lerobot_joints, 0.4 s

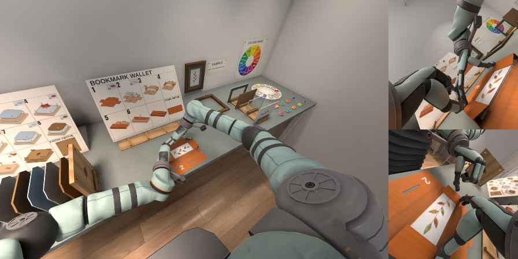R joints 48 45 -38 67 124 -93 -49, 517 -241 8, -5 -1 -100, -3 100 0, 81, tips 13 -32 89, 18 111 89, 3 111 91. L joints 67 7 -91 81 -5 -79 127, 494 -170 53, 63 -30 -72, -65 31 -69, 1, tips 13 -15 104, 16 -27 66, 5 -30 61. Torso joints 251. Base. Camera 126 -47 578, 57 -41 -72, -53 -85 6
{"right_j1.pos": 48.1, "right_j2.pos": 45.2, "right_j3.pos": -38.0, "right_j4.pos": 66.5, "right_j5.pos": 123.6, "right_j6.pos": -92.9, "right_j7.pos": -48.8, "right_grip.pos": 100, "right_thumb_x.pos": 12.6, "right_thumb_y.pos": -31.8, "right_thumb_z.pos": 88.9, "right_index_x.pos": 17.9, "right_index_y.pos": 111.0, "right_index_z.pos": 89.3, "right_middle_x.pos": 3.2, "right_middle_y.pos": 110.8, "right_middle_z.pos": 90.7, "left_j1.pos": 67.3, "left_j2.pos": 7.4, "left_j3.pos": -91.1, "left_j4.pos": 81.3, "left_j5.pos": -5.3, "left_j6.pos": -78.8, "left_j7.pos": 127.4, "left_grip.pos": 2, "left_thumb_x.pos": 12.6, "left_thumb_y.pos": -14.5, "left_thumb_z.pos": 103.9, "left_index_x.pos": 16.0, "left_index_y.pos": -27.2, "left_index_z.pos": 66.3, "left_middle_x.pos": 4.7, "left_middle_y.pos": -29.9, "left_middle_z.pos": 60.8, "t1.pos": 250.8, "forward.pos": 0.0, "left.pos": 0.0, "turn_left.pos": 0.0}

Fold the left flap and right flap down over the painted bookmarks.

{"right_j1.pos": 47.9, "right_j2.pos": 44.2, "right_j3.pos": -38.0, "right_j4.pos": 64.8, "right_j5.pos": 123.2, "right_j6.pos": -92.6, "right_j7.pos": -50.2, "right_grip.pos": 100, "right_thumb_x.pos": 11.6, "right_thumb_y.pos": -30.8, "right_thumb_z.pos": 88.9, "right_index_x.pos": 17.1, "right_index_y.pos": 110.4, "right_index_z.pos": 90.0, "right_middle_x.pos": 3.2, "right_middle_y.pos": 110.9, "right_middle_z.pos": 90.6, "left_j1.pos": 67.5, "left_j2.pos": 7.2, "left_j3.pos": -91.1, "left_j4.pos": 80.9, "left_j5.pos": -5.2, "left_j6.pos": -78.5, "left_j7.pos": 127.4, "left_grip.pos": 2, "left_thumb_x.pos": 12.8, "left_thumb_y.pos": -14.6, "left_thumb_z.pos": 103.9, "left_index_x.pos": 16.0, "left_index_y.pos": -27.0, "left_index_z.pos": 66.6, "left_middle_x.pos": 4.7, "left_middle_y.pos": -29.4, "left_middle_z.pos": 61.0, "t1.pos": 250.5, "forward.pos": 0.0, "left.pos": 0.1, "turn_left.pos": 0.0}
